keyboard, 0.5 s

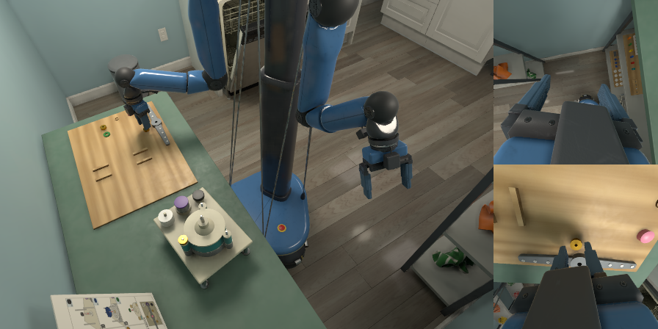R -459 879 949, 0 100 0, -71 0 71, 34. L 344 692 474, 22 88 -42, -97 15 -19, 94. Base. Camera 930, -3 78 63, 100 4 0

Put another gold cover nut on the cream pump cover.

R> d1 f16
